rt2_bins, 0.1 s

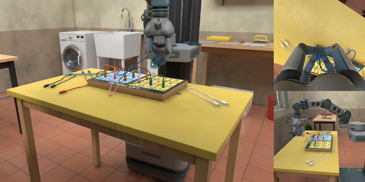R 692 220 182, 0 0 -100, -44 -90 -1, 11, tips 0 -12 153, 9 0 152, 0 18 156, -17 0 156. Base. Camera 1516 555 349, -84 -44 -31, -46 89 -1

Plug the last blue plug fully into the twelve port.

0 128 128 128 128 128 128 255 128 128 128 128 128 128 128 128 128 128 128 128 129 128 128
